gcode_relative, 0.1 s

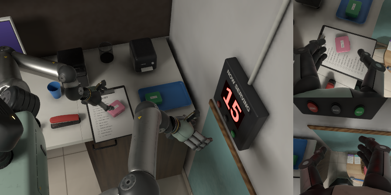R 679 72 325, 72 4 -69, 13 -99 8, 83, tips 0 -51 145, 23 50 146, 0 50 147, -23 50 147. L 372 443 142, 55 27 -79, 29 -95 -13, 84, tips 0 52 145, 23 -50 146, 0 -50 147, -23 -50 147. Camera 346 -435 1328, 15 57 -81, 97 -24 0

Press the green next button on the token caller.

T1 G91 G1 X-5.6 Y-0.6 Z0.0 A0.0 B0.0 C0.0 S83.9
T2 G91 G1 X0.1 Y0.0 Z0.0 A0.0 B0.0 C0.0 S84.5
